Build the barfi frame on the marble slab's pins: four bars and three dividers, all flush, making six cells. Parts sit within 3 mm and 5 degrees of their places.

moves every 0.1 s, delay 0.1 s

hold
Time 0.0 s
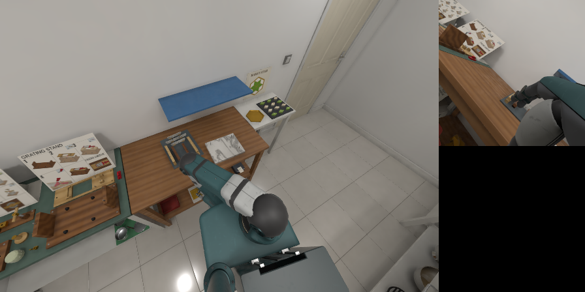C554 R478732316462588528435453559096t515488623i524605624m506606625e471635327

hold
Ri501500500
Ri502500500m501500500
Rm502500500
Rm502500500
hold
Ri501500500
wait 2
B500500498
B500500492
B500500483
B500500474
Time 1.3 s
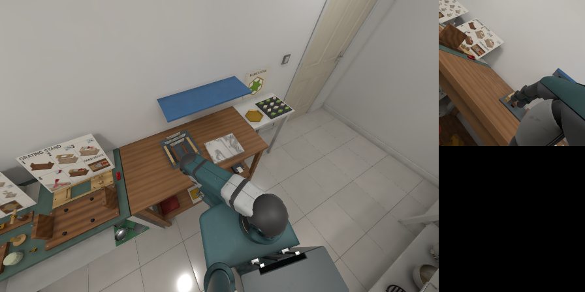C554 R478732316462588528434453559096t515488623i524605624m506606625e471635327

B500500466
B500500459
B500500452
R501500501 B500500445
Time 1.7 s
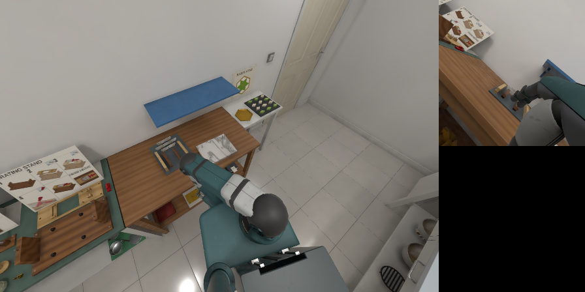C554 R478732316462588528435453559096t515488623i524605624m506606625e470635326

B500500438
B500500433
B500500428
B500500424
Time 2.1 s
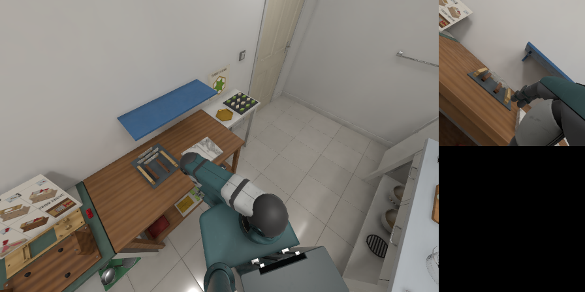C554 R478732316462588528435453559096t515488623i524605624m506606625e470635325

B500500421
B500500418
B500500416
R500500500500500500500 B500500415
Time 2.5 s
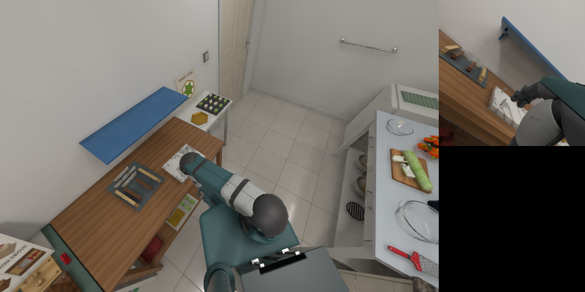C554 R478732316462588528435453559096t515488623i524605624m506606625e469635325

B500500415
B500500416
B500500417
B500500420
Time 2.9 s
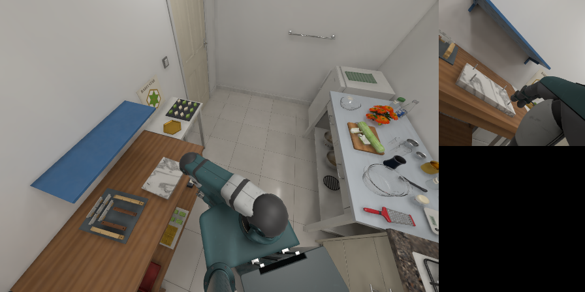C554 R478732316462588528435453559096t515488623i524605624m506606625e469635325

B500500424
B500500428
B500500433
B500500438
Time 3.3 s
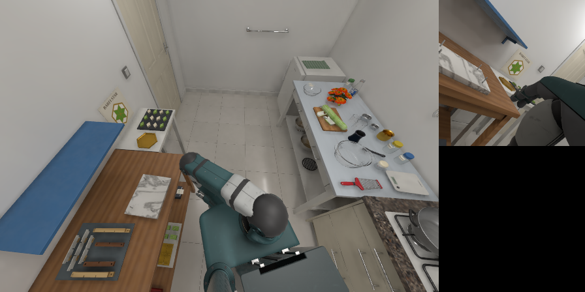C554 R478732316462588528435453559096t515488623i524605624m506606625e470635325

B500500444
B500500451
B500500459
B500500467
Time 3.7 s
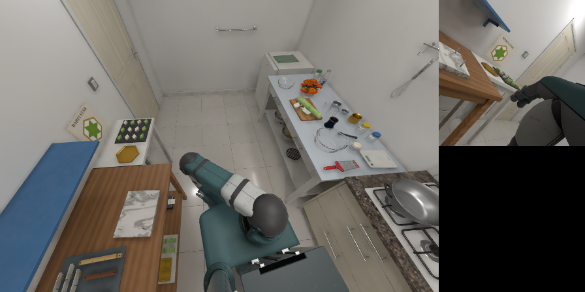C554 R478732316462588528435453559096t515488623i524605624m506606625e470635326

B500500474
B500500483
R500500499 B500500491
B503500501
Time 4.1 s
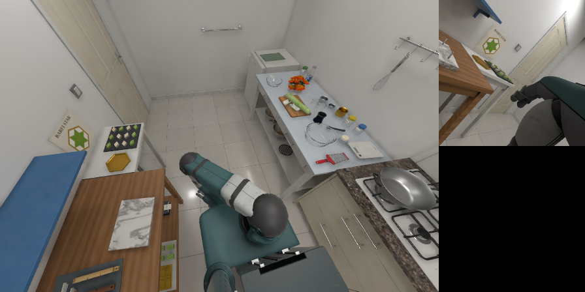C554 R478732316462588528435453559096t515488623i524605624m506606625e471635327

B510500512
B520500525
B530501536
B540502547
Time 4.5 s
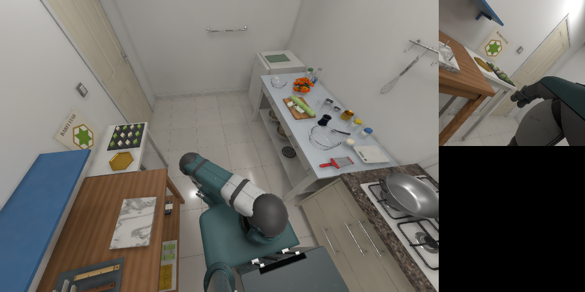C554 R478732316462588528435453559096t515488623i524605624m506606625e472636327

R499500500 B548502556
B555503563
R499500500500500500500 B560504571
B565505576
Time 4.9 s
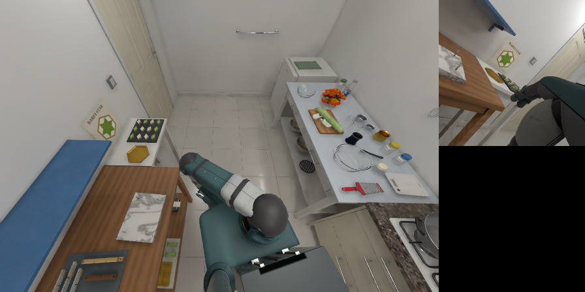C554 R478732316462588528434453559096t515488623i524605624m506606625e474636326

R499500500 B568505578
B569505579
B568505578
B566505576
